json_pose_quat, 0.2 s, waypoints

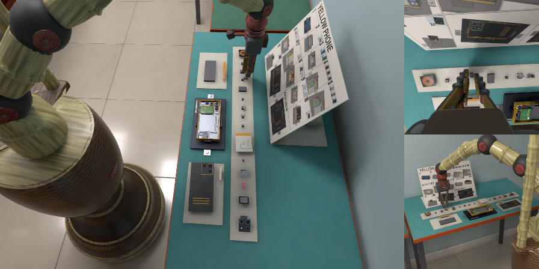R 618 461 49, -1 -1 -100, 12 -99 1, 13. Base. Camera 612 -294 835, -13 49 -86, 98 19 -3
{"arm": {"position": [0.618, 0.461, 0.049], "rotation": [0.006, 0.998, 0.061, -0.003], "gripper": 0.013}, "base": [0.000, 0.000, 0.000]}

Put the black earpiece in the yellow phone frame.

{"arm": {"position": [0.619, 0.460, 0.041], "rotation": [0.002, 0.998, 0.061, 0.000]}}
